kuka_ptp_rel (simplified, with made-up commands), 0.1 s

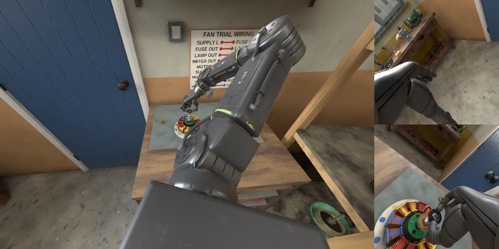R joints 38 130 -86 95 -11 45 93, 201 -613 986, -6 4 -100, 97 23 -5, 12, tips 14 22 90, 15 56 91, 6 38 52, -9 36 47, -18 35 43. L joints -30 128 25 121 78 -44 66, 504 262 1066, 0 0 -100, -100 0 0, 81, tips 13 10 103, 18 -89 104, 3 -90 105, -11 -90 102, -24 -88 86. Torso joints 730. Base. Head -75 43. Camera 73 -81 1406, 19 -71 -68, -97 -26 0

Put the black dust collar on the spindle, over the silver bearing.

R: PTP_REL {A1 0.20, A2 -0.56, A3 -0.43, A4 -0.34, A5 0.03, A6 -0.26, A7 -0.31}
R: GRIP(0.0)
